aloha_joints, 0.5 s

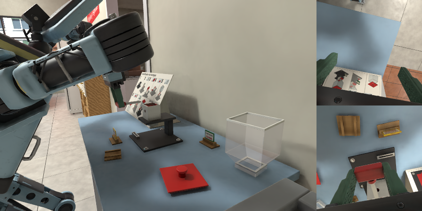R joints 142 42 -88 134 -78 91 -88, 376 -146 186, 17 0 -99, 0 100 0, 47. L joints 22 127 44 124 -43 92 -128, 333 276 315, 0 0 -100, 0 100 0, 110. Torso joints 349. Base. Camera 207 -829 338, 43 87 -24, 89 -45 -4
[0.390, 2.219, 0.762, 2.159, -0.742, 1.600, -2.232, 1.00, 2.474, 0.736, -1.532, 2.334, -1.355, 1.597, -1.544, 0.43, 0.349, 0.000, 0.000, 0.000]

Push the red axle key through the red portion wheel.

[0.393, 2.219, 0.763, 2.156, -0.740, 1.603, -2.233, 1.00, 2.409, 0.734, -1.617, 2.331, -1.480, 1.538, -1.553, 0.33, 0.348, 0.000, 0.000, 0.000]
